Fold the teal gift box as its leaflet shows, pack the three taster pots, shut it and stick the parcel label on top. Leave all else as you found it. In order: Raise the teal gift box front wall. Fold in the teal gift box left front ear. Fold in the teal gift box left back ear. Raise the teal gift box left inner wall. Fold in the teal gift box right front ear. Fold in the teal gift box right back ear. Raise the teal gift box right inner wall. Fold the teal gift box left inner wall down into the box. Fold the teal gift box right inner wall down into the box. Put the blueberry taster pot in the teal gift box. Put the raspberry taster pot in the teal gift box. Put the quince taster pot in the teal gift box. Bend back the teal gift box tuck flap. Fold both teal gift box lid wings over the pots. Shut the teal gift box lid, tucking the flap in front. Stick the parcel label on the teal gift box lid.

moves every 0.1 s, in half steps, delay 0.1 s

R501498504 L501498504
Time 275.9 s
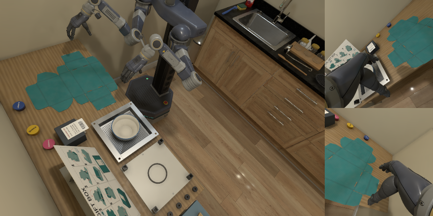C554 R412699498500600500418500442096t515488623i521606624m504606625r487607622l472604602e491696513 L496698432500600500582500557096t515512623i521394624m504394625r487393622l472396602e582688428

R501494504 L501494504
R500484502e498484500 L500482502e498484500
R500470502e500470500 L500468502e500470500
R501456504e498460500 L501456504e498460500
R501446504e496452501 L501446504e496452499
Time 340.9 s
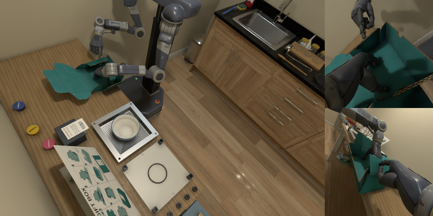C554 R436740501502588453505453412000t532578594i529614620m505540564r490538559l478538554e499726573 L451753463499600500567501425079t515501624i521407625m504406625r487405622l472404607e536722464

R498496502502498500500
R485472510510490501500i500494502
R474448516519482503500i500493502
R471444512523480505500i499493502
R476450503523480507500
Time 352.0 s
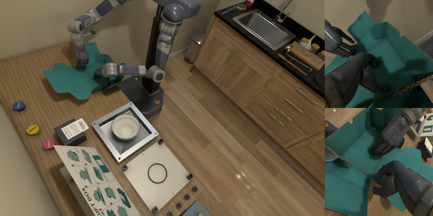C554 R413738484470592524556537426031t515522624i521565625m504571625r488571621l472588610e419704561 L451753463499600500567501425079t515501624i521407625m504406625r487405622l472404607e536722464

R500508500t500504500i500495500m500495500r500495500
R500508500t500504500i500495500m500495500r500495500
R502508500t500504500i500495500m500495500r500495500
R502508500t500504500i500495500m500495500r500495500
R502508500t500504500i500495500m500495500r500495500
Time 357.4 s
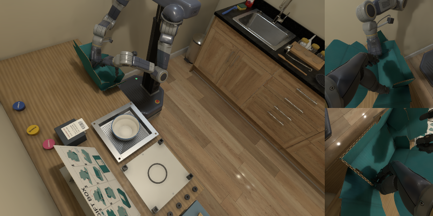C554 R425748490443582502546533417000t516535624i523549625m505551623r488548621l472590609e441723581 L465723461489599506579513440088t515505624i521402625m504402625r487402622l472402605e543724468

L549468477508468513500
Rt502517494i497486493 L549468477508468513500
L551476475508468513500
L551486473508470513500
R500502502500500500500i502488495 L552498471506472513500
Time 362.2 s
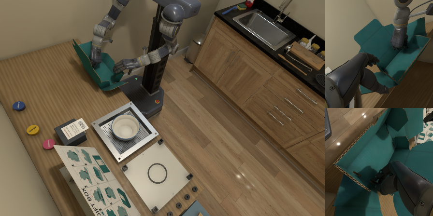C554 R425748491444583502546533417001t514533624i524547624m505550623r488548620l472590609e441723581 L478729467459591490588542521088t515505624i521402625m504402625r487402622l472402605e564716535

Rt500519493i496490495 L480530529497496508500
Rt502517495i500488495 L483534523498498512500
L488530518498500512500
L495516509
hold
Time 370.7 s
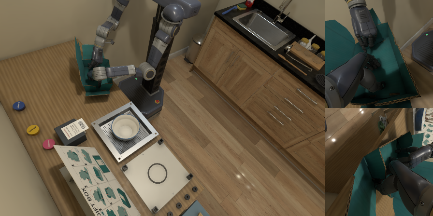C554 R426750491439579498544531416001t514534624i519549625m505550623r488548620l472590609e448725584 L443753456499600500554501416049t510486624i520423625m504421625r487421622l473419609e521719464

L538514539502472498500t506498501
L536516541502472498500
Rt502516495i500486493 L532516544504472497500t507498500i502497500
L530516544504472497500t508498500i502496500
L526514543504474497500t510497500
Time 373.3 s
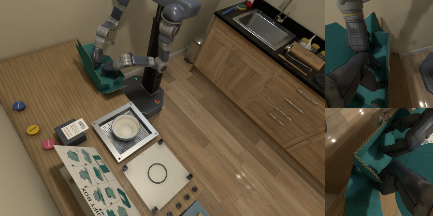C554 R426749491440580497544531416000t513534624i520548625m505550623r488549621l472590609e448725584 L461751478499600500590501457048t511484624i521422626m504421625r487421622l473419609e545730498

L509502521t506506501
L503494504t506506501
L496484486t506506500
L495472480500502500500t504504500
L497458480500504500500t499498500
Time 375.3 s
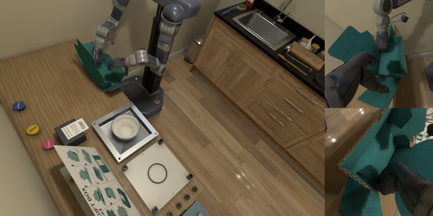C554 R426750491439579498544531416000t513534624i517548624m505550623r488548620l472590609e448725584 L478722458485599504593515468087t515505625i521402626m504402625r487401621l472402605e540729487

L551478461503486510500
L551478461505486509500
L549480461506486511500
L549490463504484512500
Rt504516495 L548502465502482512500
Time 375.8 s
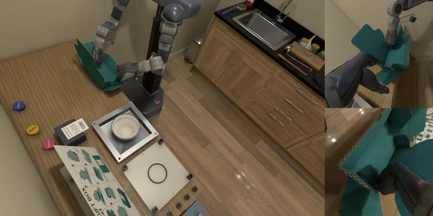C554 R426750491439579498544531416000t513534624i517548624m505550623r488548620l472590609e448725584 L492717447474596505595527482088t515505625i521402626m504402625r487401621l472401605e541729487

L546518467502482514500
L544534470502480516500
L543542474500480518500
L539546476500480518500
L526552486500482516500
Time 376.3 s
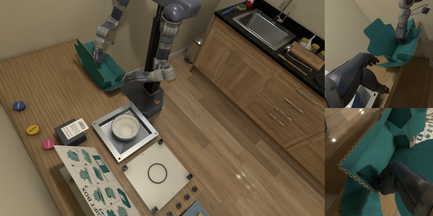C554 R426750491439579498544531416000t513534624i517548624m505550623r488548620l472590609e448725584 L503726439458591500591542500088t515505625i521402626m504402625r487401621l472401605e542730499

L516558496500486514500
L507562505498488514500
L501560508498490514500
L501538508499494508500
Rt503516495
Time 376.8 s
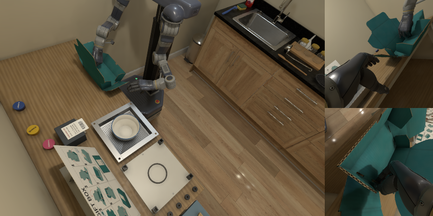C554 R426750491439579498544531416000t513534624i517548624m505550623r488548620l472590609e448725584 L504741439447585495584553509088t515505625i521402626m504402625r487401621l472401605e541728512

hold
L500498500
hold
hold
hold
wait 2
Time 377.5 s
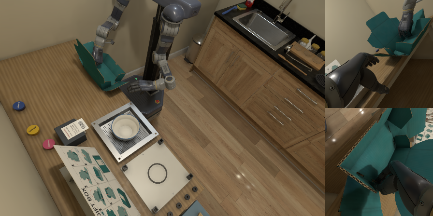C554 R426750491439579498544531416000t512534624i517548624m505550623r488548620l472590609e448725584 L504741439447585494584553509088t515505625i521402626m504402625r487401621l472401605e541728512

Le512500502
hold
Le514500502
hold
Le516500502
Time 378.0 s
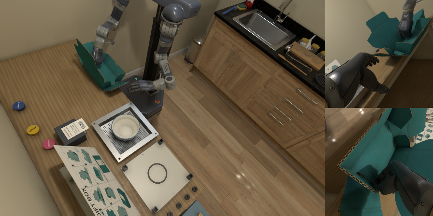C554 R426750491439579498544531416000t512534624i517548624m505550623r488548620l472590609e448725584 L504741439447585494584553509088t515505625i521402626m504402625r487401621l472401605e544728513

L500498502
Rt502515495 L490490514e518496512
L479482523e521492523
L472474532
L471470538500498498500
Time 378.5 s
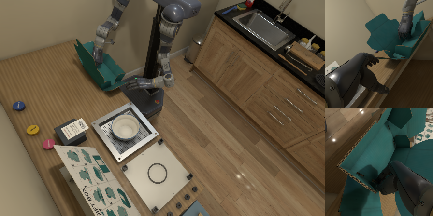C554 R426750491439579498544531416000t512534624i517548624m505550623r488548620l472590609e448725584 L500737443447585494584553509088t515505625i521402626m504402625r487401621l472401605e549727517

L468468543499494496500
L464468547499492496500
L461472554502492498500
L460476558501492496500
L458482560501490494500
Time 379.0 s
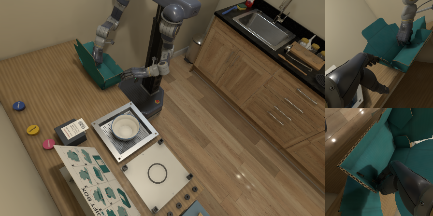C554 R426750491439579498544531416000t512534624i517548624m505550623r488548620l472590609e448725584 L490730456452587492586549515087t515505625i521402626m504402625r487401621l472401605e558720531

L456488563501490494500
L460496560501490494500
L465504555501488496500i501499499
L470516547500490500500
L475524540499494504500
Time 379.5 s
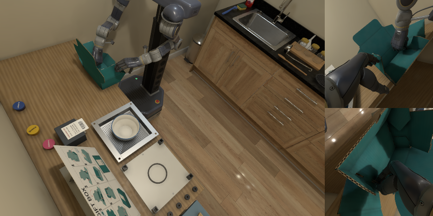C554 R426750491439579498544531416000t512534624i517548624m505550623r488548620l472590609e448725584 L479730471457589488586545525087t515505625i520403625m504402625r487401621l472401605e568709543

L480534533497498508500
L483538527496500513500e531476506
L492528515i502499501
hold
hold
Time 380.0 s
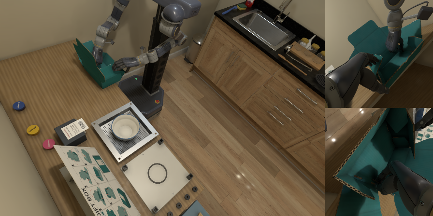C554 R426750491439579498544531416000t512534624i517548624m505550623r488548620l472590609e448725584 L476736476451586485582551525089t515505625i521400625m504402625r487401621l472401605e574704545

L500502502i501501500
Li501502500
L500502502500500500500t500498500i501503500m500503500r500504500
L493504511498498502500t500490499i500511500m500511500r500512500l500507503
L487506520499496504500t500489499i500514500m500513500r500513500
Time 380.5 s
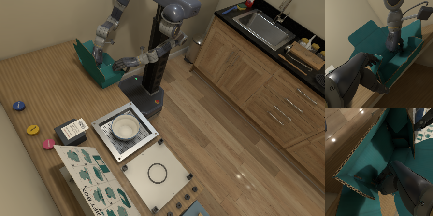C554 R426750491439579498544531416000t512534624i517548624m505550623r488548620l472590609e448725584 L475737477450585484581553526081t516501625i521403625m504406625r487407621l472403606e575703545

L488506516499500506500t499496500i500514500m500512500r500512500l500508503
L490504503497506506500t500497501i501502501m500499500r500503500l500506502
L491506495497508506500t500482500i500507501m500501500
L491506491499508506500t501467497i500513500m500504499
L489504491499506506500t502465494i500517499m500507499
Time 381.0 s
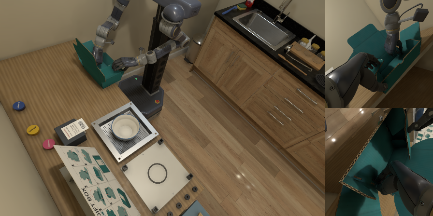C554 R426750491439579498544531416000t512534624i517548624m505550623r488548620l472590609e448725584 L472738478444581485578558522051t516482624i520416626m504415625r487415621l472413610e579705540

L491502491497506506500t501481496i500512499
L493502493497506506500t500490497i500515498m500513499r500508500l500508500
Rt501515495i502486493 L491500493497508508500t499500500i500508499m500510500r500514500l500515500
L491502495499508508500t499506502i500502500m500505501l500512499
Rt501516495i501487494 L491504495499506506500t499511503i501496501m500499501
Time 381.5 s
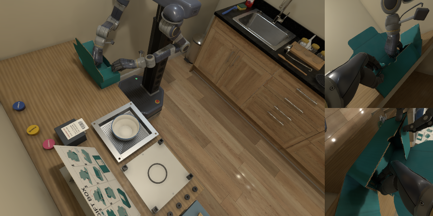C554 R426750491439579498543531416001t513533624i520547624m505550623r488548620l472590609e448725584 L469738476437577487575564516022t517467622i520431624m504429624r487427621l472426610e579710533

Ri499489495 L491504495499506504500
L493502493498506502500t499506501i500497500m500499500
L495500493t499504500i500498500m500499500
Ri500487494 Lt499500500i500502500m500503500r500505500l500504500
Lt499499500i500502500m500503500
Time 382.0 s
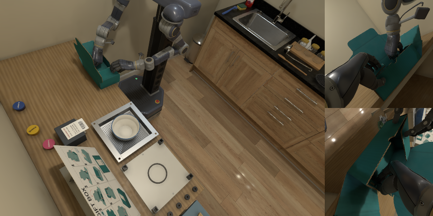C554 R426750491439579498543531416001t513534624i521548625m505550623r488548620l472590609e448725584 L467738475435575489574566513036t516478624i521427625m504427625r487430621l472429609e578712531

Ri498488494 Lt499499500
Ri495492496 Lt499500500m500502500
hold
Rt501518494i497490496
hold
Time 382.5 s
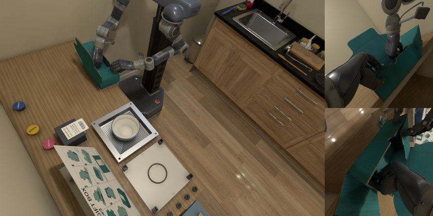C554 R426750491439579498543531416001t513533624i523548625m505550623r488548620l472590609e448725584 L467738475435575488574566513035t516478624i521428625m504428625r487434621l472431609e578712531

L503502495502508498500m500501500
Rt502518494i496490495 L509506489501518494500t500501500i500499500m500499500l500499500
L510508484501524492500t500502500i500498500m500498500r500498500l500498500
L510508484501524492500t500503500i500496500m500497500r500497500l500496500
Rt504518494i498488494 L508508487501522490500t500504500i500495500m500495500r500496500l500495500
